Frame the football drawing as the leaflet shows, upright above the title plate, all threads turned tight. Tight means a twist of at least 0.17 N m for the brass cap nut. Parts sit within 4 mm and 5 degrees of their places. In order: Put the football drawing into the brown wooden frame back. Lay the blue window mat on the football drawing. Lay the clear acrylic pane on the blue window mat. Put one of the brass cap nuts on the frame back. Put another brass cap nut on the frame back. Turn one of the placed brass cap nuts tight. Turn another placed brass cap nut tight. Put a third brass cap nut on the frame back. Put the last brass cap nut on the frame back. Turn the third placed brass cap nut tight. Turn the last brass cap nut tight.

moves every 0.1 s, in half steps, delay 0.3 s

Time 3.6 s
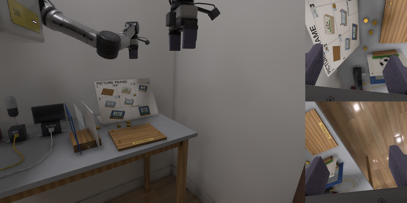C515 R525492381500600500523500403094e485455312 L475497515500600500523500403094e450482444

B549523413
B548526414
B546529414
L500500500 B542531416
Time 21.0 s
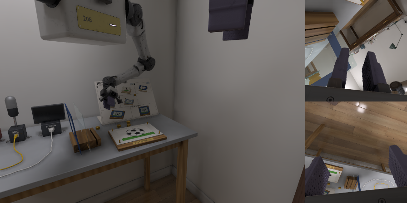C515 R530492312500600500447500415094e451455291 L440559456520556420576440477024e489502545

L433456433507454529500
L433462437507454529500
L438470442507454529500
L441478446507454529500
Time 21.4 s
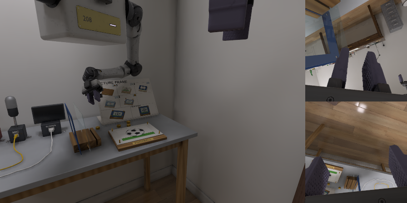C515 R530492312500600500447500415094e451455291 L426548442532565432591458503024e465511538

L442484450507454529500
L442490452507454529500
L452506460507460525500
L464524468506468521500
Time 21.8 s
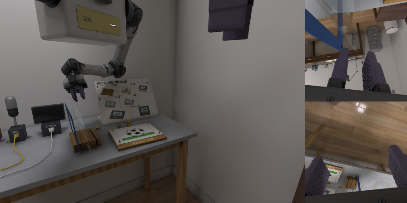C515 R529492312500600500447500415094e451455291 L413543430538576447592476531024e439512527

L481528483502482512500
L493520493e500508488
L500510502
hold
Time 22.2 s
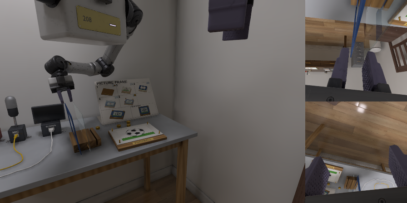C515 R529492312500600500447500415094e451455291 L404545422536585461583489554024e422510516

L500500500500500502500
hold
hold
hold
